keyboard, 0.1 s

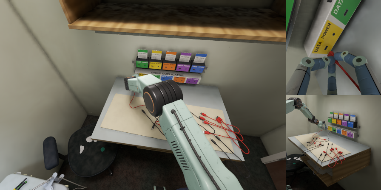R -36 640 696, 14 61 78, -9 79 -60, 4, tips 0 -4 141, 13 3 145, -13 3 145. Base. Head 8 50. Camera 1555, 0 77 64, 100 0 0

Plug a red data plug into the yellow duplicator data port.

> z2 index 0 1 0
